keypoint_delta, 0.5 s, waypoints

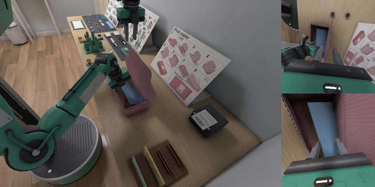R -51 510 503, 37 91 18, 82 -41 40, 50. L -32 276 615, -1 100 0, 89 1 45, 30. Base. Camera 569, 4 74 68, 100 -5 0

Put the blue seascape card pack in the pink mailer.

R530474512434494467415546458 L500500500 B500500500
